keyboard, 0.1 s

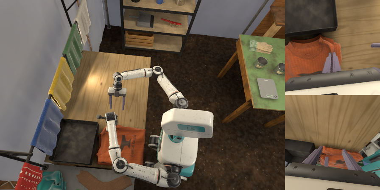R -122 1378 586, -4 83 -56, 100 0 -7, 84. L -156 1407 434, -7 100 4, 7 -3 100, 4. Base. Camera 2304, 5 89 45, 100 -6 0

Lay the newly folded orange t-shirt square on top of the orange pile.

L> r3 s2 x3
